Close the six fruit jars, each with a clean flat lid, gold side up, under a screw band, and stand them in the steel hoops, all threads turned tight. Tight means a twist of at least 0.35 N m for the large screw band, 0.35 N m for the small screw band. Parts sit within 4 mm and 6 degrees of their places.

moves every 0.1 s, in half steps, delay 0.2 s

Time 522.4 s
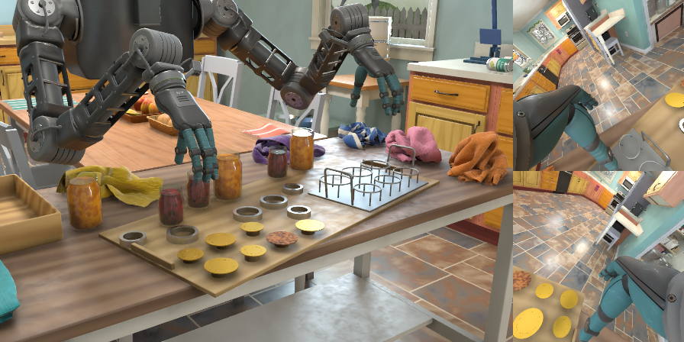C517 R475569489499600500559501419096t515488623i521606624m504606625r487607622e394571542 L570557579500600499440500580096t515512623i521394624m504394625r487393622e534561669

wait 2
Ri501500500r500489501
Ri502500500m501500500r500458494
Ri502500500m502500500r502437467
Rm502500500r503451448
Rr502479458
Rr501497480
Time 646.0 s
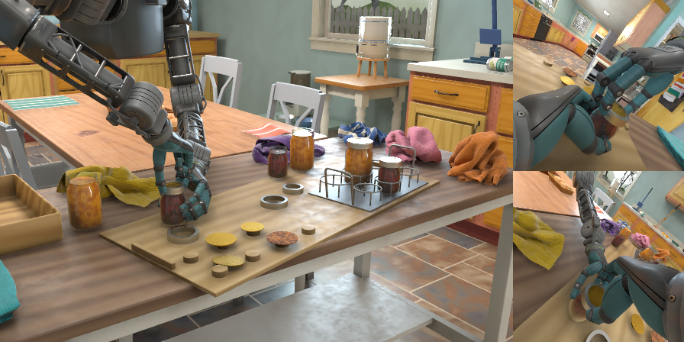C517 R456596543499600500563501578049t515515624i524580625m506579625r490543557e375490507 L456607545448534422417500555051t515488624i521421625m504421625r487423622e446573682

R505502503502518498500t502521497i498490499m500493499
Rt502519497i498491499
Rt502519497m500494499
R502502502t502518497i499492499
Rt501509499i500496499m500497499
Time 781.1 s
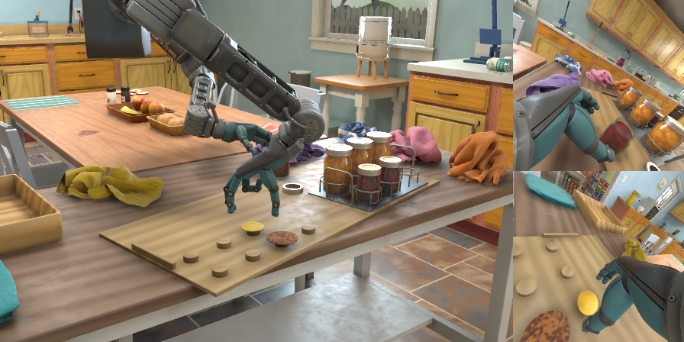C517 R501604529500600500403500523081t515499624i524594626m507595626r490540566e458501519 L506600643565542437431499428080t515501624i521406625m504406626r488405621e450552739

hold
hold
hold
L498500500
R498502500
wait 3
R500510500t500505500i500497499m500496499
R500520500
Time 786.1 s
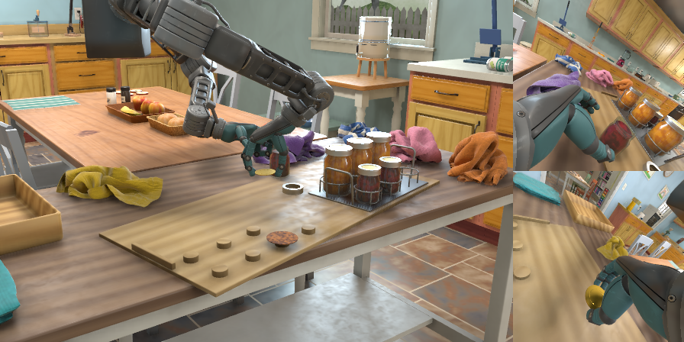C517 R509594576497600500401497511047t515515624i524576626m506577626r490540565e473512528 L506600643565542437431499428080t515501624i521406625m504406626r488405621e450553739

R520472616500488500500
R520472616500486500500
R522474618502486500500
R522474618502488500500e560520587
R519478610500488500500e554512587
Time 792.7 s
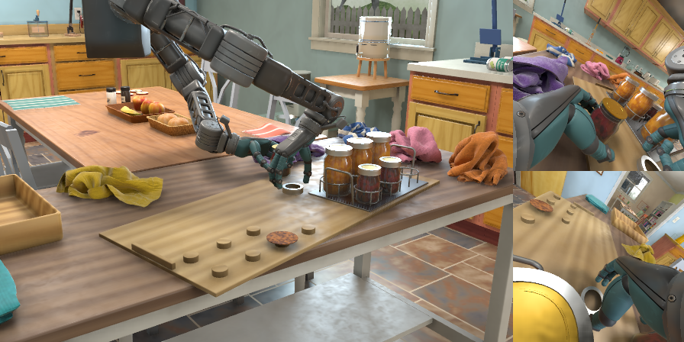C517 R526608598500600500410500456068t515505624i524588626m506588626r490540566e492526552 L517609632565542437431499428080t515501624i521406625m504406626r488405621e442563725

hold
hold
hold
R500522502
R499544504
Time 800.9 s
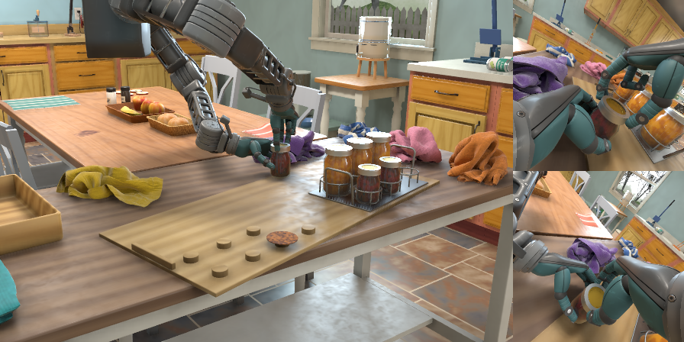C517 R519596632500600500541500591050t514513624i524578625m506578625r490543556e479512533 L517609632565542437431500428051t515487624i521421626m504421626r488424622e442562725

R498504500500572500500t504523496e480554505
R498504500500584500500
R498504502500598500500
R498504502498608500500
R498504502498610500500
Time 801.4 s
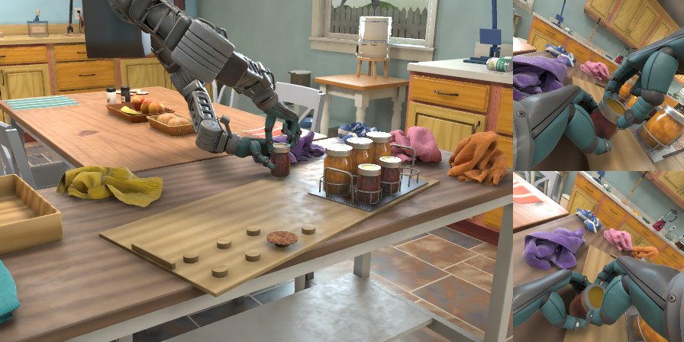C517 R519596632500600500595500530050t514514624i524578625m506578625r490543556e476525535 L517609632565542437431500428051t515487624i521421626m504421626r488424622e442563725

R498504502500600500500t504521497
R498504500500584500500e526550569
R498502500498552500500
R498502502498520500500
hold
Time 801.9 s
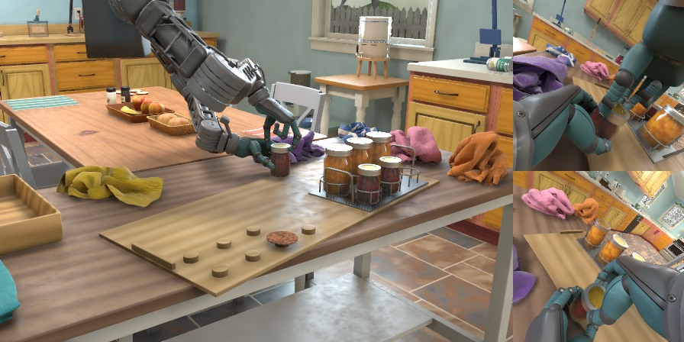C517 R519596632501600500592500462050t514514624i524578625m506578625r490543556e482540551 L517609632565542437431500428051t515488624i521421626m504421626r488424622e442563725

hold
Rt503519498i499492499m501492499
Rt501508500i499497500m500497500
Rt500499500i500501500m500501500
Rt500497500i500503500m500503500
Rt500496500i500505500m500504500
Rt501492500i500509500m500509500r500499504
Rt501494500i500507500r500499505
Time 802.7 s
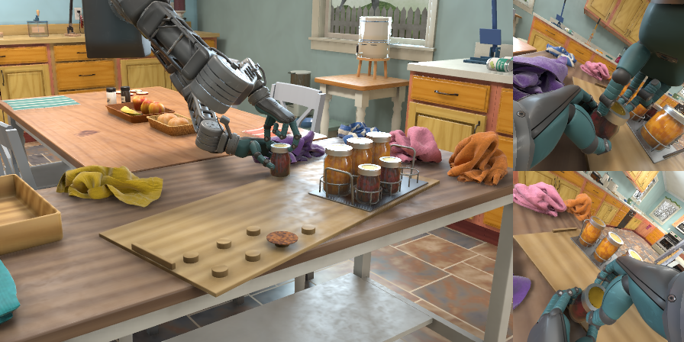C517 R519596632500600500592500460055t514511624i524581625m506581625r490543556e482541552 L516609632565542437431500428051t515488624i521421626m504421626r488424622e442563725

Rt501497500m501505500r500499505
Rm501501500r500499505
Rr500499505
hold
R500500500500476500500
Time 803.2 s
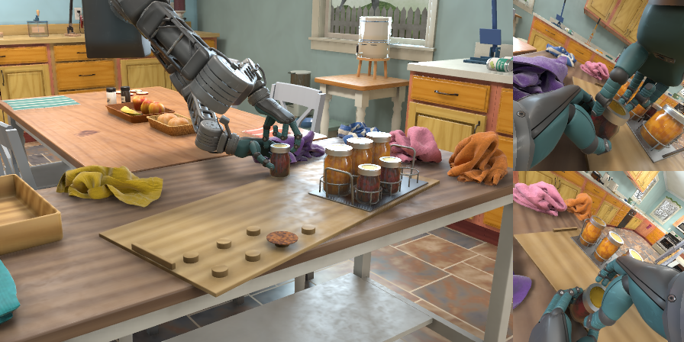C517 R519596632500600500592500460068t515505625i524588625m506589625r490541563e482541552 L516609632565542437431500428051t515488624i521421626m504421626r488424622e442563725

R500498502500442500500
R500498498500414500500
R500496500500398500500
R500496500500392502500e479420434
R500498502502396502500
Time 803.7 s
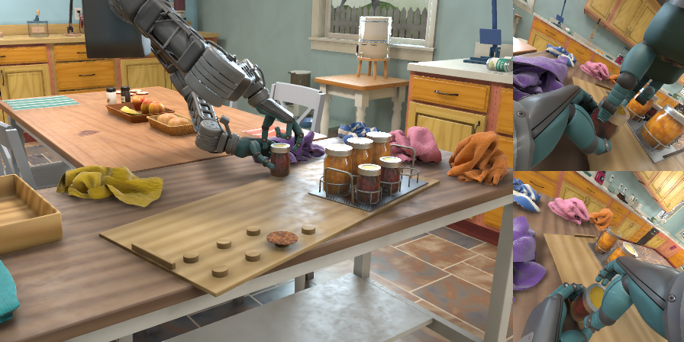C517 R519596632500600499599500517068t515505625i524588625m507588625r490541566e478530539 L516609632565542437431500428051t515488624i521421626m504421626r488424622e442563725

R500498500504408499500
R500498500502422500500
R500498500502432500500e509464495
R502498502502436502500
R502500500500438500500 Lt500468493
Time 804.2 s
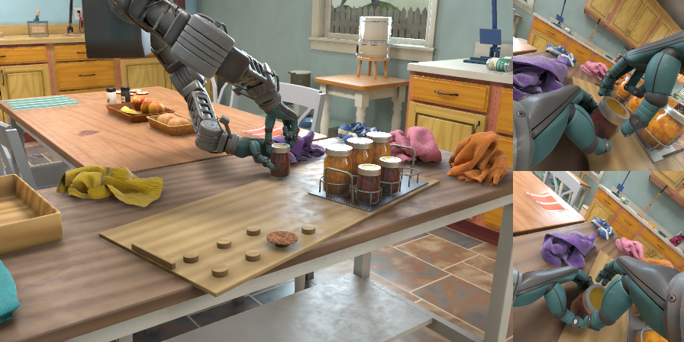C517 R518596632500600499560501580068t515505625i524588625m507588625r490541566e477516532 L516609632565542437431500428051t515488624i521421626m504421626r488424621e442563725

R500500500500438500500
R498500500500438500500
R498498500502436500500
R498498500502428500500
R498500502500420500500
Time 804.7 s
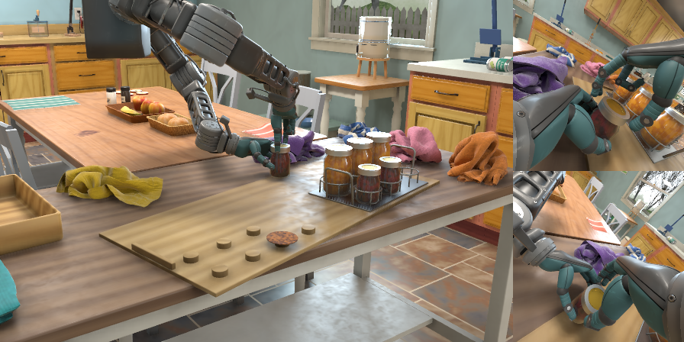C517 R518596632500600499506501600068t515505625i524588625m507588625r490541566e481514535 L517609632565542437431500428051t515488624i521421626m504421626r488424622e442563725

R498500502500412500500
R500500500500400500500e551516564
R500500498500390500500
R500500498500384500500
R500500498498392500500e547506580
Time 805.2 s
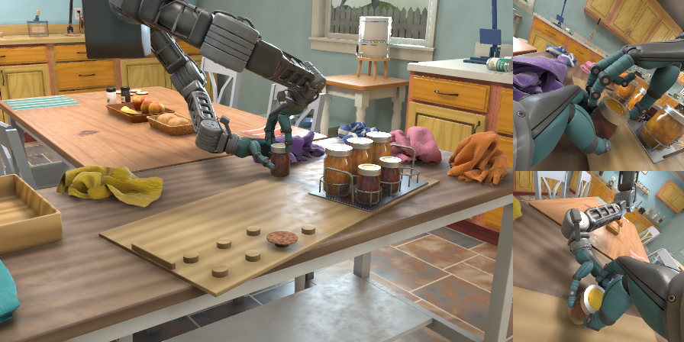C517 R518596632500600501424500564068t515505625i524588625m507588625r490541566e493519549 L517609632565542437431500428051t515488624i521421626m504421626r488424622e442563725

R502500498498408498500
R502500498498432498500
R500502498498466500500
hold
hold
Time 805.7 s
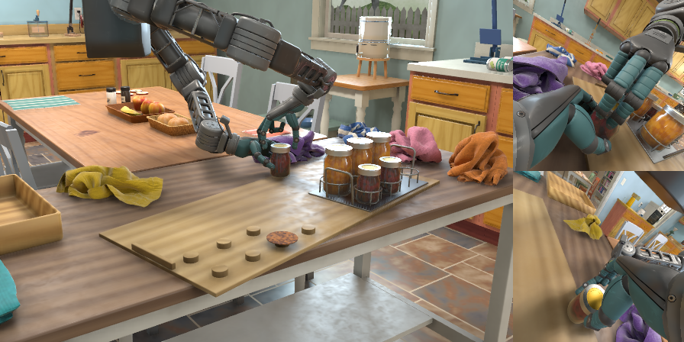C517 R518595632499600500400499498068t515505625i524588625m507588625r490541566e501520564 L517609632565542437431500428051t515488624i521421626m504421626r488424622e442562725

hold
R502500502t500510500i500490500m500489500
Rt500511500i500488500m500488500
Rt500511500i500489500m500488500
Rt500501500i500499500m500499500
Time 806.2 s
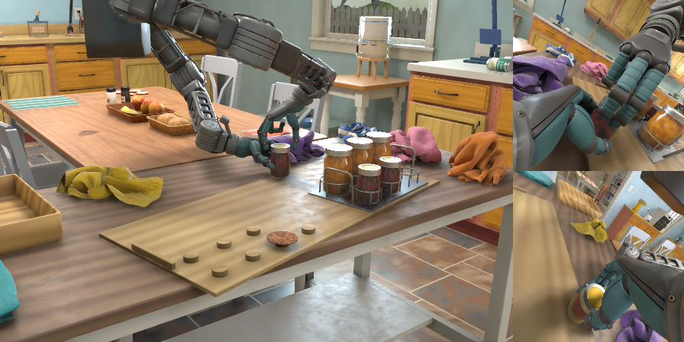C517 R518596632500600500400500498053t515512625i524579626m507579625r490541566e501520564 L517609632565542437431500428051t515488624i521421626m504421626r488424622e442562725

Rt501518498i499493499m500493498r500500499
R500500500500506500500t503535491i498485497m499486495r500500497
R500500500500530500500t504543487i498480496m499481494
R498500500500560500500r500500497e480496456
R498502500500588500500t504544485i498475494m500477492r500500497
R500502500500604500500m500477493
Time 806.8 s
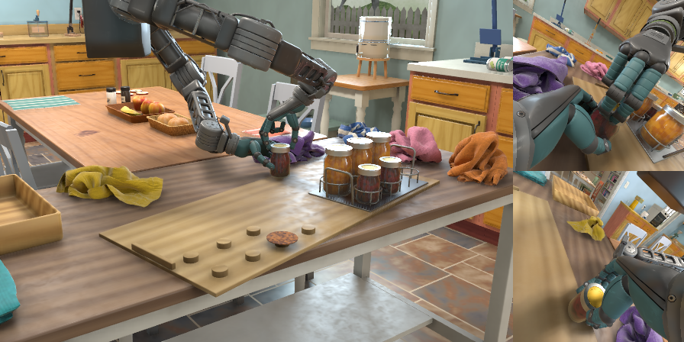C517 R518596632500600500402500521049t515515625i524579625m506578625r490541562e499520560 L516609632565542437431500428051t515488624i521421626m504421626r488424622e442562725

R498502500502610500500t504543485r500501497e448488418
R498502500502610500500t505542486i496478495m499478493
R500502500502604500500t505541488i496479496m499480494r500501497
R500502502502596500500t506539489i497481496m499481494
R500504502500584500500t505537490m500482495r500501498
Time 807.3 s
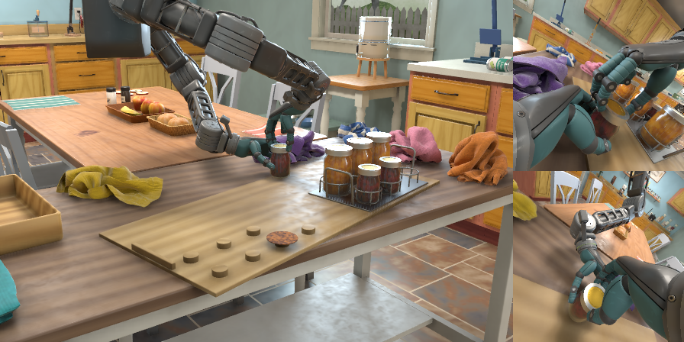C517 R519596632500600499454501589048t514514624i524577625m506577625r490542559e486517540 L517609632565542437431500428051t515488624i521421626m504421626r488424622e442562725

R500504502500574500500t504533492i498483497m500485496
R498504502502568500500t503532492i498484497r500501499
R496504501502566500500m500486496
R498504500500566500500t503533492m500485496e474524487
R498504502500566500500t504538490i497482496m500483495e471544494
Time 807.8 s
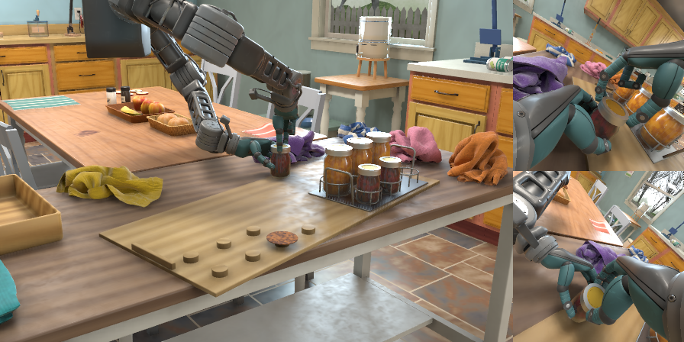C517 R519596632500600500531500595049t515513624i524577625m506577625r490543556e478514532 L517609632565542437431500428051t515488624i521421626m504421626r488424622e442562725

R498504502500568500500t505542487i497480495m500481494e471552498
R500504502500576500500e473564510
R502504500500590500500t506541488i498480496
R500504500500592498500
R500504500498584498500
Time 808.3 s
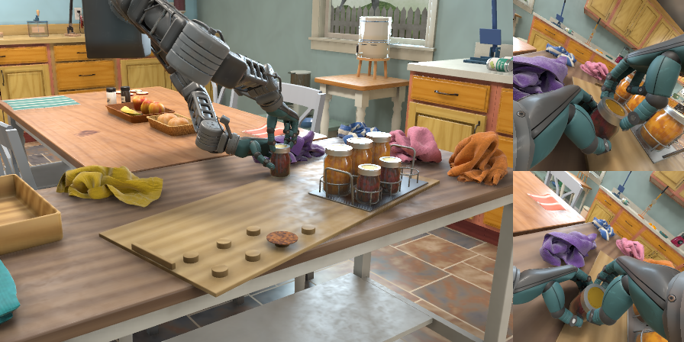C517 R519596632499600500580500561049t514513624i524577625m506577625r490543556e471528533 L517609632565542437431500428051t515488624i521421626m504421626r488424622e442562725

R502504500498562500500t508538490i497482497m499483495
R502504498498532500500t512534492i497485497m499484495 Lt502467492i499519496
Rt517533492
Rt518532493i496486497m499484496 Lt503465492i499520496m500512497
Rt519528495i496488498m498486497 Lt504464491i499521495
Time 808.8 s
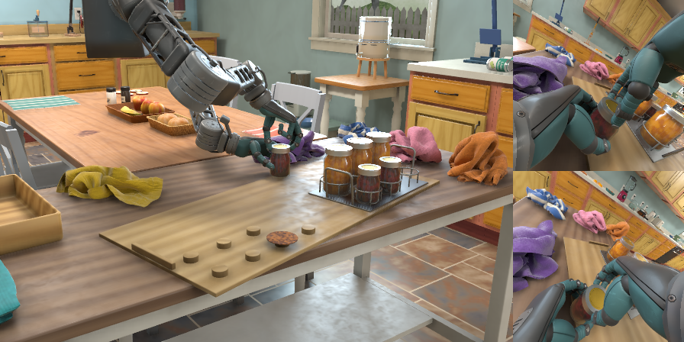C517 R519596632500600501599500512048t506514624i525576625m507578625r490543556e472538540 L516609632564542436430499429051t514487624i521421626m504421626r488423622e442562725

Rt509515499i498494499m499493499 Lt502481498i500511499m500507499r500503499
Rt498500500i501500500m500499500 Lt500501500i500501500m500501500r500501500
Rt498498500i501502500m500502500 Lt500502500i500498500m500498500r500498500
Rt499497500i500504500m500504500 Lt500504500i500496500m500496500r500496500
Rt503491500i499510500m500511500r500499502 Lt500509499i500490499m500490499r500489500
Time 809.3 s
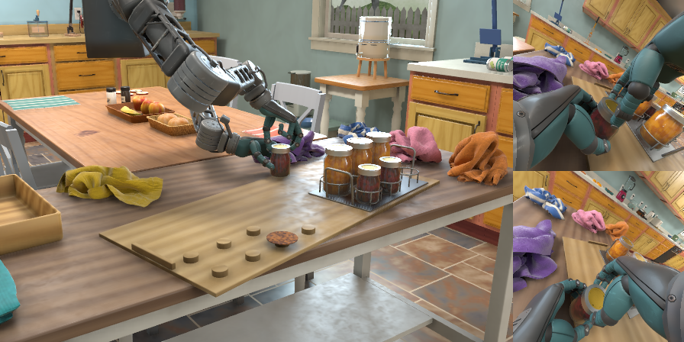C517 R519596632500600501599500512051t506512624i526577625m507578625r490543556e472538540 L517609632565542436430500429054t514489624i521420626m504420626r488423622e442562725

Rt506493500i499510500m500510500r500498506 L500500500t500508500i500490500r500489500
Rt507497500i499506500m499504500r500497507 Lt501504500i500495500m500495499
Ri499501500r500498506
Rt503502501r500500504
Rr500500503 Lt500499500
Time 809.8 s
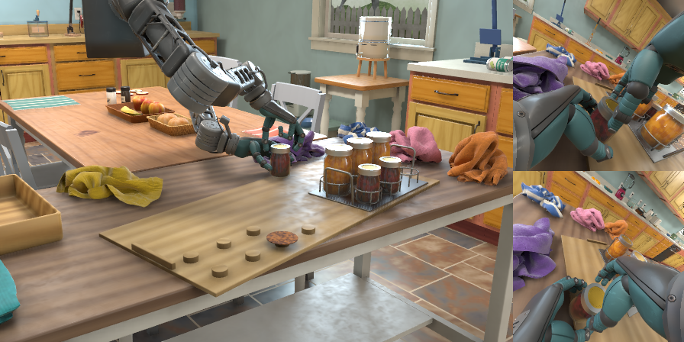C517 R519597632500600500599500511068t513505624i524588625m507588626r490540563e472539540 L516609632565542437431500428072t515497624i521410626m504410625r488410622e442562725

Rt502501500
Rr500500501
hold
R498504500t500510500i500488500m500488500 L493496507
R494512499t500513500 L478488519
R492514499t500512500i500489500m500489500 L462476535
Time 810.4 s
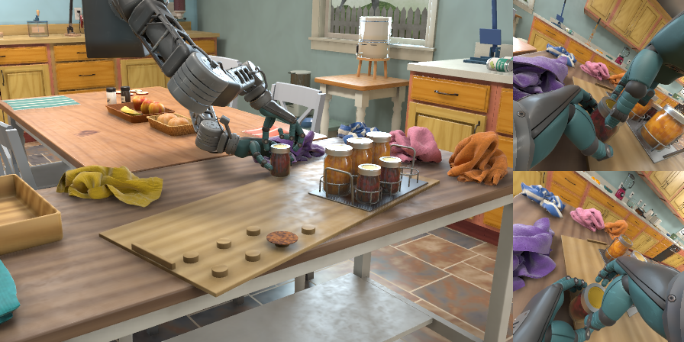C517 R519597632500600500599500511065t515507624i524587626m506587626r490540566e472539540 L516609632565542437431500428071t515496624i521410626m504410625r488410622e442563725

Rt501509499i499498499m500498498r500500499 L448462549
Rt502526495i498490498m499490496r500500497 L447444552e483490571
Rt504541488i498482496m499482494 L453428543e493484564
Rt504540488i498480496m499480494r500500497 L468416529e499482549
Rt504542486i498476495m500476493r500500497 L476408519e503482536
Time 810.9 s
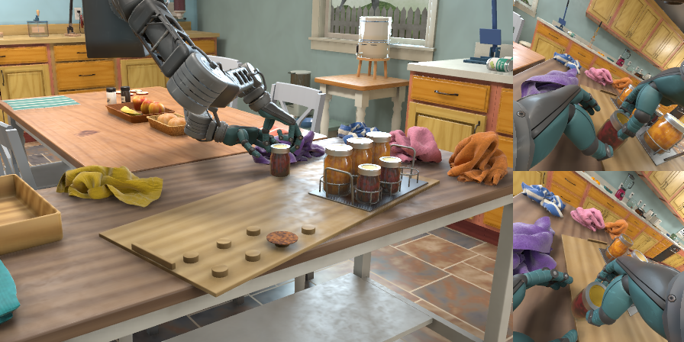C517 R518598632500600500599500511050t515515624i524580625m506580625r490540564e471539540 L504596644565542437431500428071t515496624i521410626m504410625r488410622e438561742

L480404517e506480529
Ri498476495r500500497 L482404517e507482523
R498498500 L484416514e508484517
R498486498t503541487i498477496m499478494r500501497 L487436510e507488509
R500458500t503539488i498479496m499479494 L493460505e506492503
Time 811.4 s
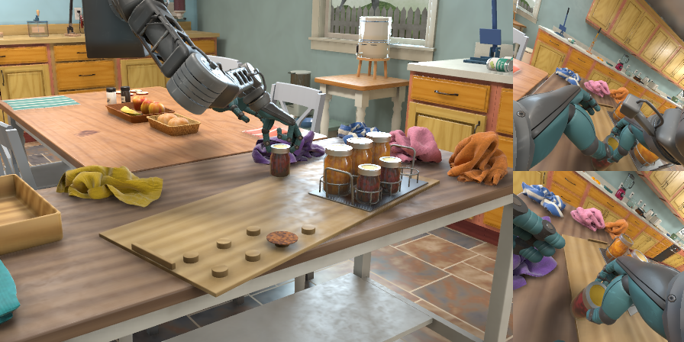C517 R518598632500600500599500511049t515515624i524579625m506579625r490540560e471539540 L499573649565542437431500428071t515496624i521410626m504410625r488410622e439556750

R502424500t503537489i498480496m500480494r500501498
R506398499t503534491i498482497m500482495r500501498 L502496500
R512394496t502531492i498484497m500483496r500501499
R529402494500502500500t502530493m500484496r500502499
R555416490500504500500t502529493i498485497e529470508
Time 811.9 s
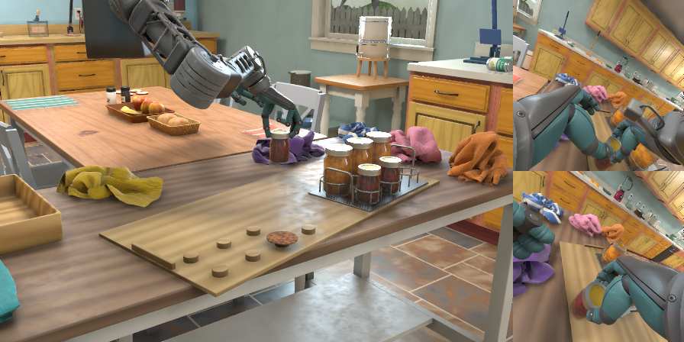C517 R519578631500600500599500511049t515515624i524579626m506579625r490542556e475534539 L498565650565542437431500428071t515496624i521410626m504410625r488410622e440555751

R577436487500506500500t502528494m500485496
R595460483t502530493m499484496
R601480482500504500500t503533492i498483497m499483495
R604488482500506498500t503535491m499482495
R604490482500506498500t503536490i498482497
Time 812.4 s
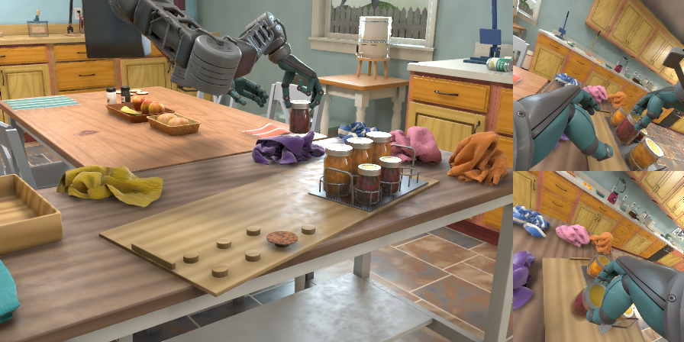C517 R537564628499600500600501507049t515514624i524578625m506579625r490544556e481529541 L498565650565542437431500428071t515496624i521410626m504410625r488410622e440555751

R604490482t503537490
R604490480500504498500e528494528
R604490480500506498500e531492532
R604488482
R604488482500504498500t503535490
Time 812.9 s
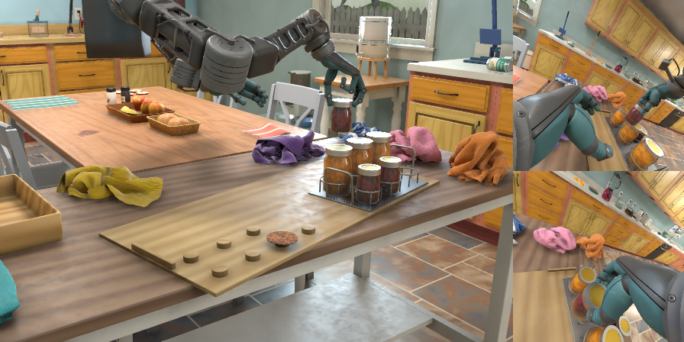C517 R565563623499600500600501503049t515515624i524578626m506579625r490544556e489528549 L498565650565542437431500428071t515496624i521410626m504410625r488410622e440555751

R604492482500506498500
R604498482
R597516483500504498500
R585542484500506498500
R561570490500506498500
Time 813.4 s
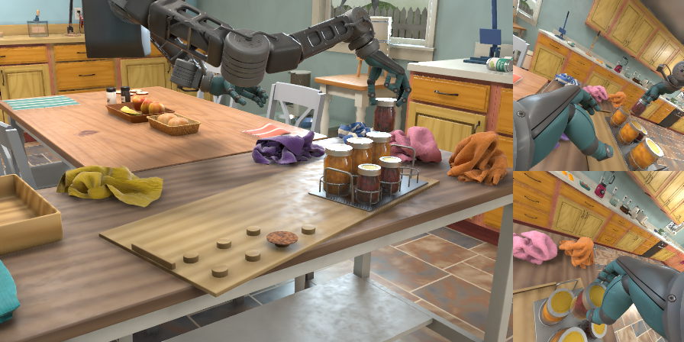C517 R596563617499600500600501498049t515515624i524579626m506579625r490544556e498527564 L498565650565542437431500428070t515496624i521410626m504410625r488410622e440555751

R534590495500504498500
R514592498500504498500e497522521
R504576499500504498500
R502544500
R500516500t502534491
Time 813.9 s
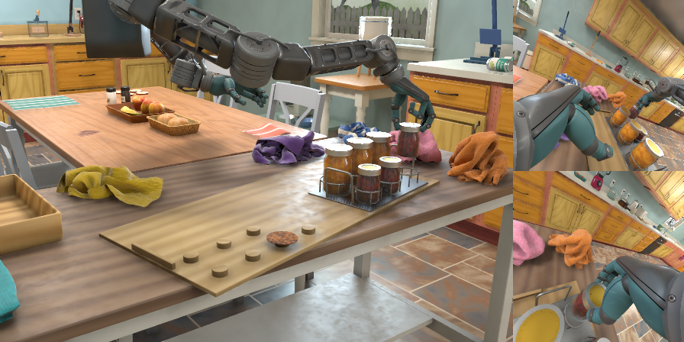C517 R604583615499600500600501494049t515515624i524579626m506579625r490544556e500531573 L497566650565542437431500428071t515496624i521410626m504410625r488410622e440555751

R500502500
hold
hold
R500502498
R499508494
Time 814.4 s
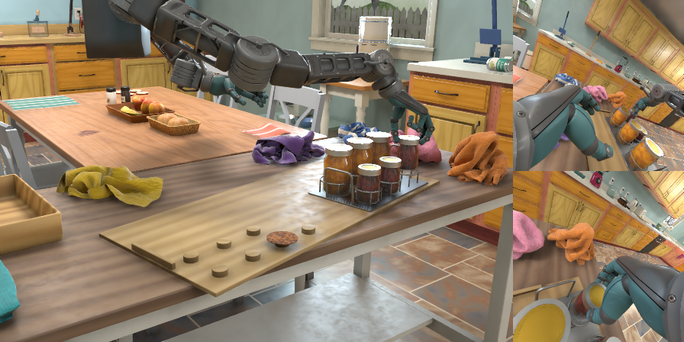C517 R604587615500600500600500494049t515515624i524579626m506579625r490544556e500532574 L498566650565542437431500428070t515496624i521410626m504410625r488410622e440555751

R501512494
R502512498
hold
hold
hold
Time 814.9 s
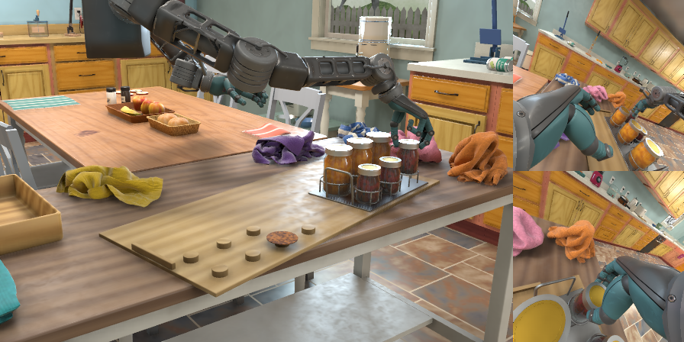C517 R604590615500600500600500494049t514515624i524579626m506579625r490544556e499533574 L498566650565542437431500428070t515496624i521410626m504410625r488410622e440555751

hold
hold
hold
R502496500
hold
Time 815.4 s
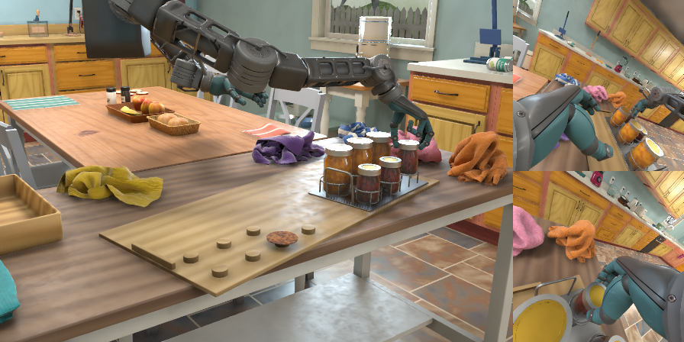C517 R604590615500600500600500494049t514515624i524579626m506579625r490544556e499533574 L498566650565542437431500428070t515496624i521410626m504410625r488410622e440555751

hold
R502516500
R502532500
R500534500
R500524500
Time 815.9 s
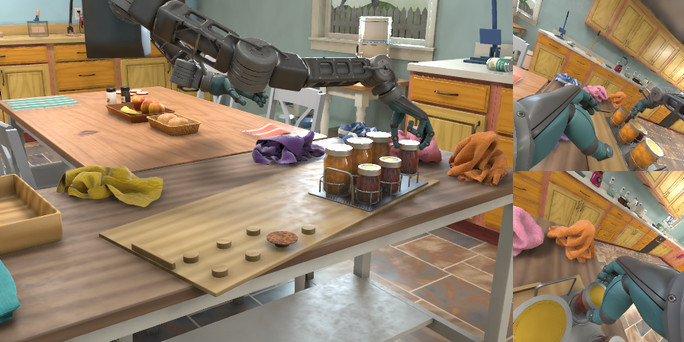C517 R604594614500600500600500494049t514515624i524578626m506579625r490544556e499534575 L498566650565542437431500428070t515496624i521410626m504410625r488410622e440555751

R502512500
hold
hold
hold
R500502500t501517497i499491499m500491498
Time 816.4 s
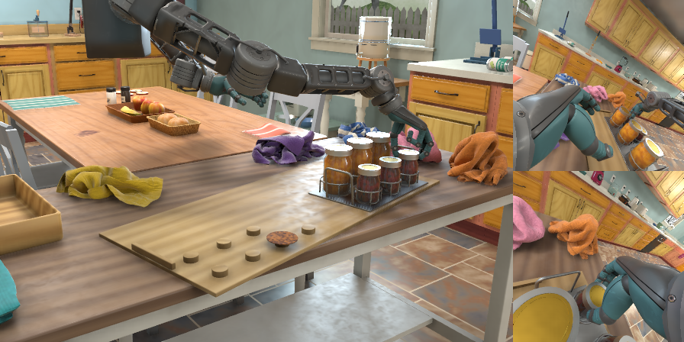C517 R605597614500600500600500494052t514512624i524579626m506579626r490544556e499535576 L498565650565542437431500428070t515496624i521410626m504410625r488410622e440555751

Rt501500500i500499500m500499500
Rt500498500i500502500m500502500
Rt500497500i500504500m500504500
Rt500491500i500511500m500511500r500499502
R498502500t500491500i500510500r500499505
Rt501495500i500504500m500504500r500499505
Rt501500500r500499505
Rr500499505
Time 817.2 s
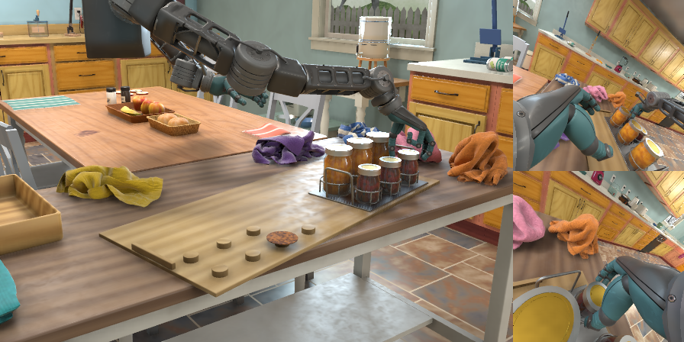C517 R604597615500600500600500494071t515504624i524589626m506589626r490542560e499535576 L498566650565542437431500428070t515496624i521410626m504410625r488410622e440555751

Rr500499504
Rt500501500r500499503
Rm501500500
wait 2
R500488500
R500466500
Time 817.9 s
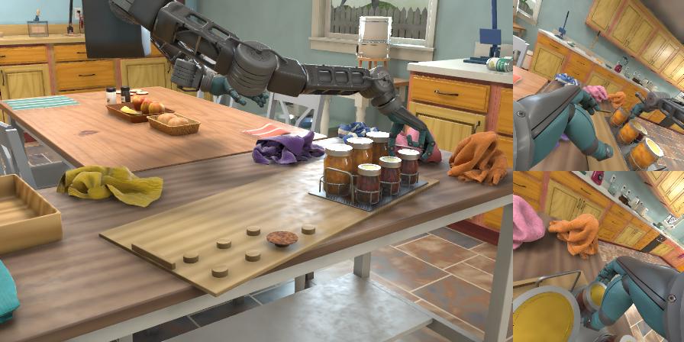C517 R604597614500600500600500494068t515505624i524588626m507588626r490541566e499535576 L498566650565542437431500428070t515496624i521410626m504410625r488410622e440555751

R502440498
R500416498
R496402499e506468473
R490398497e506466469
R468416488
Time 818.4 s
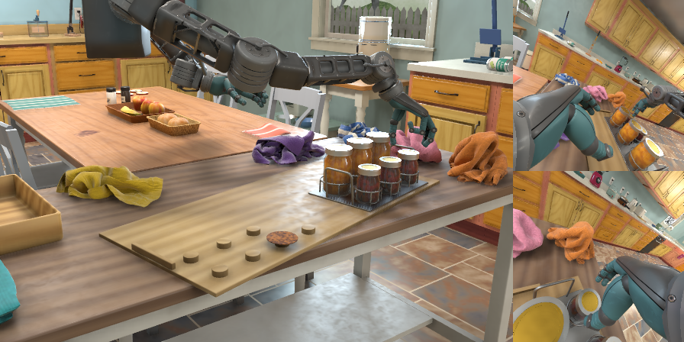C517 R604580614500600500600500494068t515505624i524588626m507588626r490541566e500530571 L498565650565542437431500428071t515496624i521410626m504410625r488410622e440555751

R436444478
R424472472
R436486476
R460492487
R483496496
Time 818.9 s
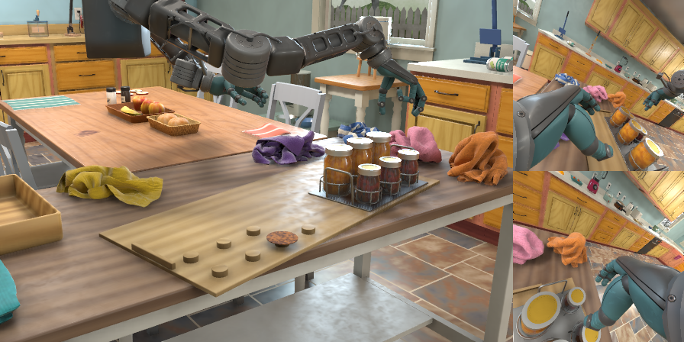C517 R591566609501600500600499494068t515505624i524588626m507588626r490541566e493528555 L498566650565542437430500428071t515496624i521410626m504410625r488410622e440555751

R496500499
hold
hold
hold
hold
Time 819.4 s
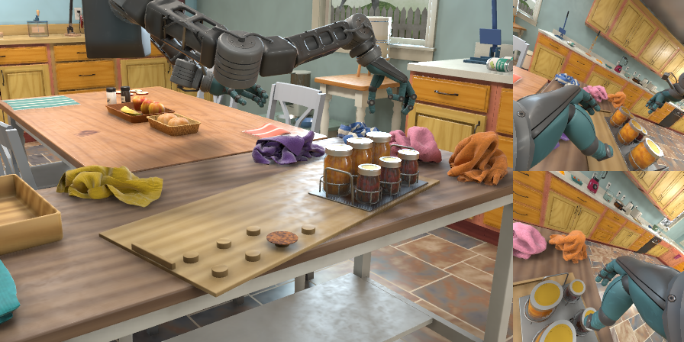C517 R588565608500600500600500494068t515505624i524588626m507588626r490541566e492528553 L498565650565542437431500428070t515496624i521410626m504410625r488410622e440555751

hold
hold
hold
hold
hold
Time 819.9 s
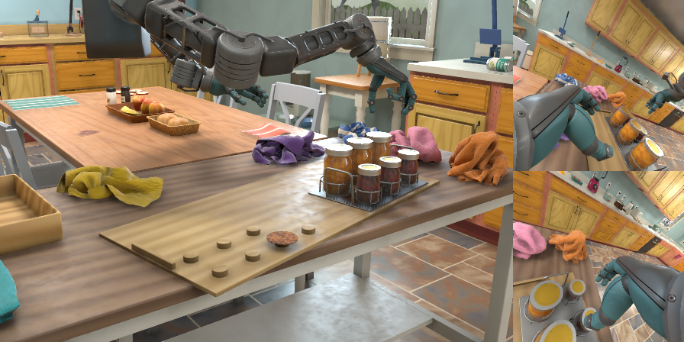C517 R588565608500600500600500494068t515505624i524588626m507588626r490541566e492528553 L498566650565542437431500428070t515496624i521410626m504410625r488410622e440555751

done
